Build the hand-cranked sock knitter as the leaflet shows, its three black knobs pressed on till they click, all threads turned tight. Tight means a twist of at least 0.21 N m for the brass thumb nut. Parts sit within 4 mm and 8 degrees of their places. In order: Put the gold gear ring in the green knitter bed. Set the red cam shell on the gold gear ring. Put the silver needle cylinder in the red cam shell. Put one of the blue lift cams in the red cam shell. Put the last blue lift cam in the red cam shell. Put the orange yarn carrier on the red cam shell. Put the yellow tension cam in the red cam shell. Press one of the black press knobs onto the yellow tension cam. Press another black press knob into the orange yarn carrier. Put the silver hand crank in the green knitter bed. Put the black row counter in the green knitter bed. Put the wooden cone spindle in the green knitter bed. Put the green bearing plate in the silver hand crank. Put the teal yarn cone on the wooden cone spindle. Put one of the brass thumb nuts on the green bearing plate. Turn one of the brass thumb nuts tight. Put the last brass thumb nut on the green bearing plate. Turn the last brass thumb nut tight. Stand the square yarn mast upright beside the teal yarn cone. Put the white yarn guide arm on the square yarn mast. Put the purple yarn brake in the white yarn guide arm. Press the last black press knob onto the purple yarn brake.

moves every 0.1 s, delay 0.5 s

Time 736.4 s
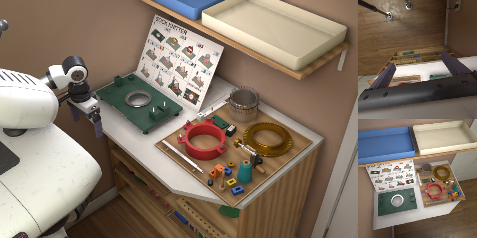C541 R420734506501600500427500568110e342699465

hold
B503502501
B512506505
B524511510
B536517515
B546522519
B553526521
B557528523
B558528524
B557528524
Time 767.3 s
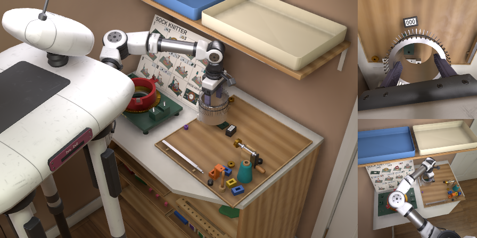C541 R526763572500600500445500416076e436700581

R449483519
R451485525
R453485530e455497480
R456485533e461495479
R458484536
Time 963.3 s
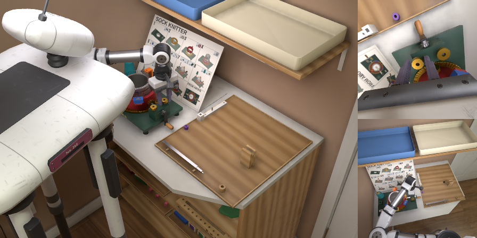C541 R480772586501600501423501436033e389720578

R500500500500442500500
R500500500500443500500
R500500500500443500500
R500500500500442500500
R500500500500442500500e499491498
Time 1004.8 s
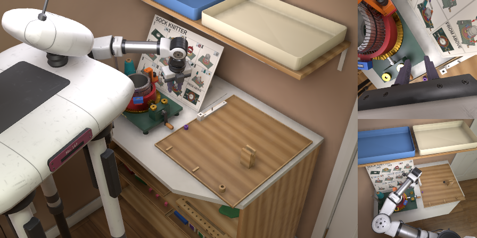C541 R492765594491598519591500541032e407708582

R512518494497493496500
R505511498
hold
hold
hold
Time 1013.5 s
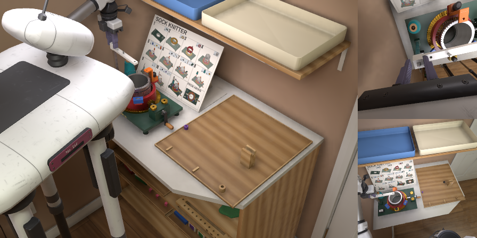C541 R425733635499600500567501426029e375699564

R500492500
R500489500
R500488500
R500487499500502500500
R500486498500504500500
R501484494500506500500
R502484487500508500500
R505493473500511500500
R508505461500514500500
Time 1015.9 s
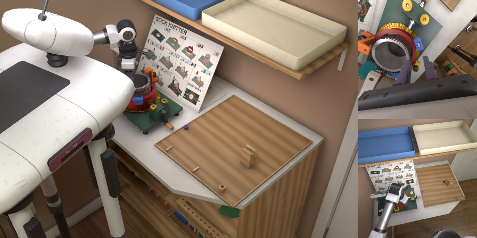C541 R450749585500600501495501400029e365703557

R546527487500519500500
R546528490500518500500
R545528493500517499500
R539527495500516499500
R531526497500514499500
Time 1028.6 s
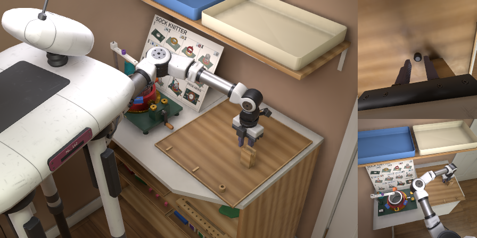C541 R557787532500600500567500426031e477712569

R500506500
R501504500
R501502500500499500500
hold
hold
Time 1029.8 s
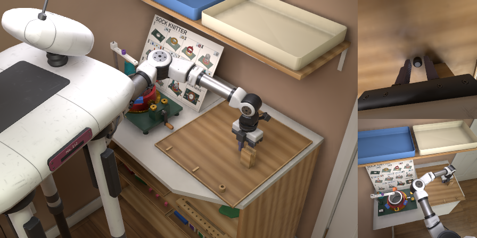C541 R558793532500600499568499426031e477715570

hold
R500490500
R499479500
R498467501
R496460503
R488457511
R478458518
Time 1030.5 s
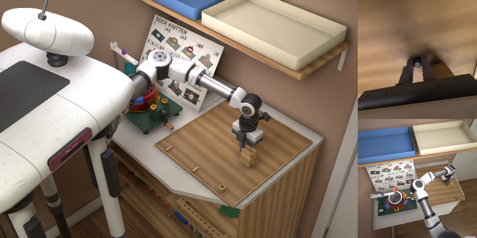C541 R558793532500600499568499426020e477715570

R468465526
R463473531
R460479534
R459482534
R458483534
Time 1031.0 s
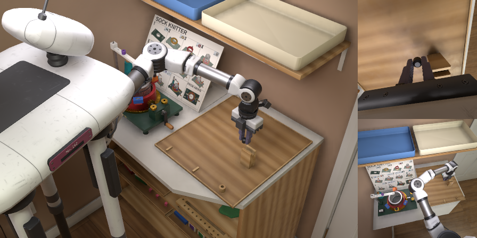C541 R555776534501600500568499426020e473706571

R458483534
R458484534e451496506
R458485534e452499504
R459484534
R459482534
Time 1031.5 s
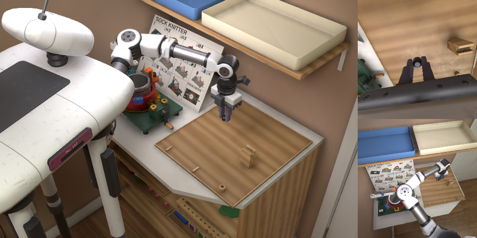C541 R536761549501600499568499426020e449698578

R459482534
R459482533
R459483534
R459483534
R459483534
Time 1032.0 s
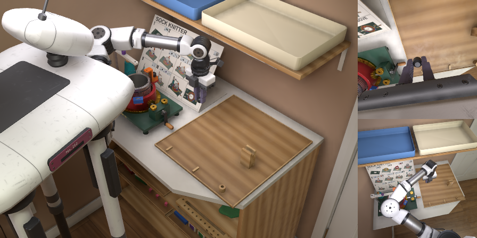C541 R513753567501600499568499426020e423695580

R459483534
R458483534
R459483534
R459483534
R459483534
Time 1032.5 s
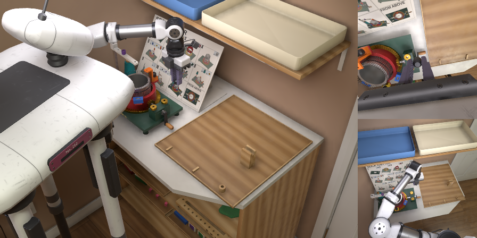C541 R491743584501600499568499426020e401695576

R459483535
R459484535
R459484534
R459483533
R461483532
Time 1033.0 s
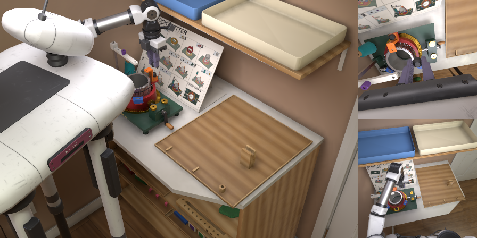C541 R468734602501600499568499426020e386695570

R463485531
R467488528
R472491524
R477497519
R482503515
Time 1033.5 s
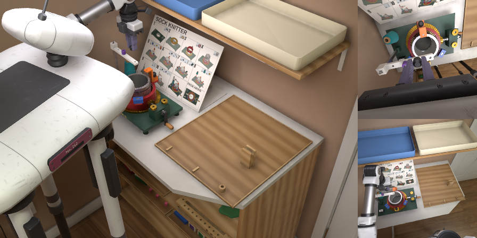C541 R446725619501600499568499426020e379695565

R490508509
R497510503
R500507500
R500503500
hold
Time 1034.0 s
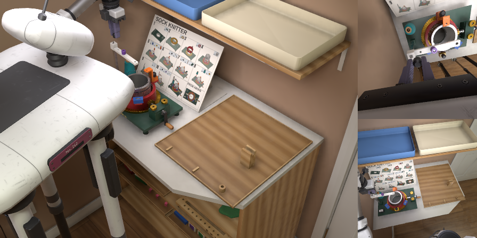C541 R429720632500600499568499427020e379694565

hold
R501505500501500501500
R501510500
R501510500501500501500
R501508500
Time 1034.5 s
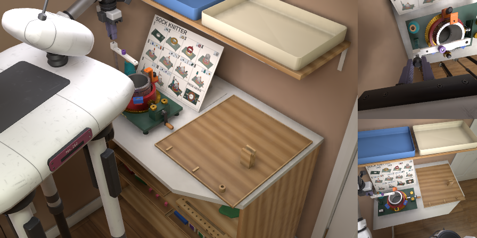C541 R426723634500600500568500427020e378695565

R500506500
R499506500
R500505500
R500503500
hold
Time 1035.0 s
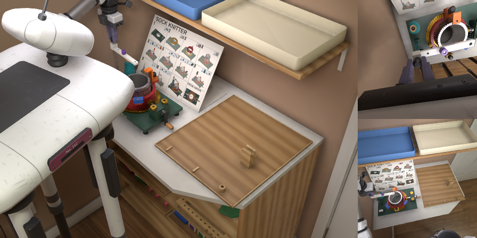C541 R426726634499600501568502426020e377697565

hold
R500504500
R500507500
R500509500
R500511501
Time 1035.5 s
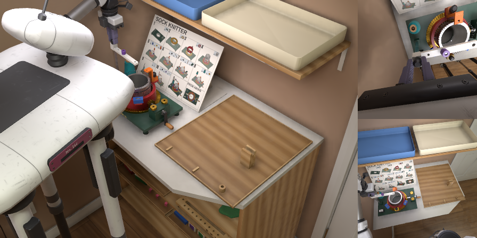C541 R426729634498600501568502427020e376698565

R500513501
R500514501
hold
R500513501
R501508501
R501502501
R501499501
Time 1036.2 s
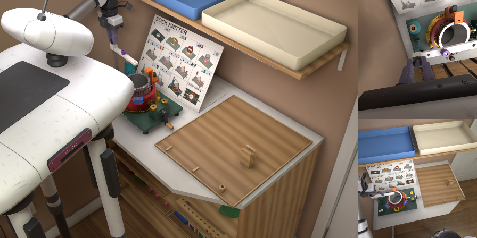C541 R426729634498600502568502427020e376698565

R500496500
R500495500
hold
hold
hold
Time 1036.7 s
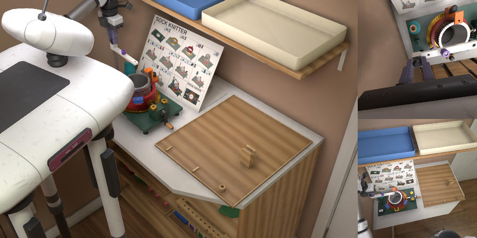C541 R426729634498600501568502427020e376698565

R500502499
R500504499500500500510
R500504500500500500508
hold
hold
hold
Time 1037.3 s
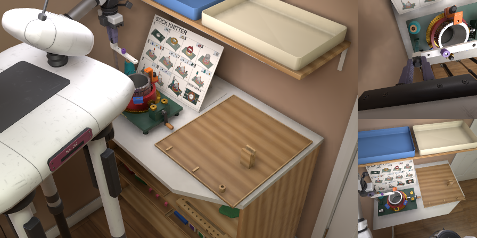C541 R426727635498600501568502426020e377697565

hold
hold
hold
R500491500
R501480498
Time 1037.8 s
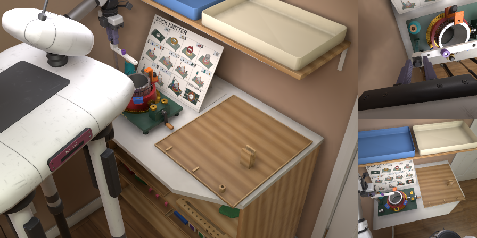C541 R426729634498600501568502426028e376698565

R506473490
R513472481
R520476471
R525481463500500500532
R528486459e498493495
R528489459e500494496
R527491462e502492496
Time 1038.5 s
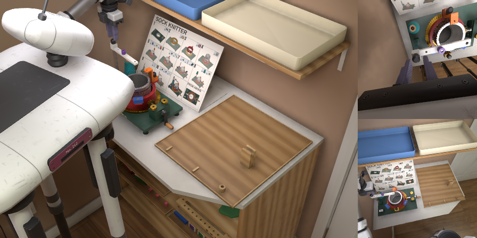C541 R427722633499600501568502426028e378694564

R524492466
R519494472
R514496480
R508498489
hold
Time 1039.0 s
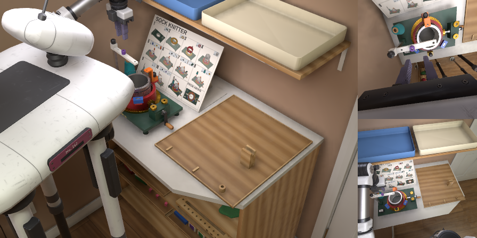C541 R441712615499600502568502426036e377689561

hold
hold
hold
hold
hold
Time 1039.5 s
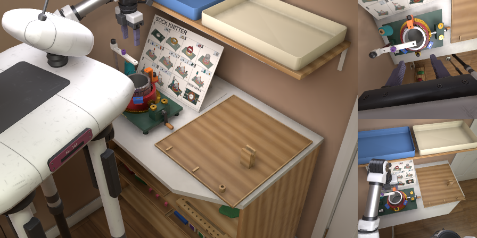C541 R450709602499600501568502426060e379685559

hold
hold
hold
hold
hold
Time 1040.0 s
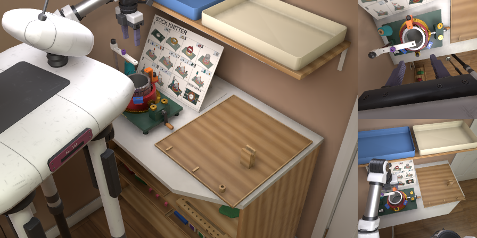C541 R450709602499600501568502426060e379685559

hold
hold
hold
hold
hold
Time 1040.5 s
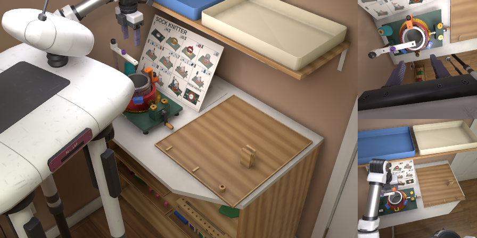C541 R450709602499600501568502426060e379685559

done
